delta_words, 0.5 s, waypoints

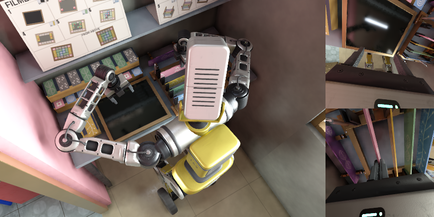R 91 1103 846, 0 100 1, 47 1 -88, 3. L -199 1001 589, 19 98 10, 81 -21 55, 85. Base. Camera 2049, -1 89 46, 100 1 0

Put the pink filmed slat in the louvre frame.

R down 40 tipaway 0 close 3 L right 1 B499500500
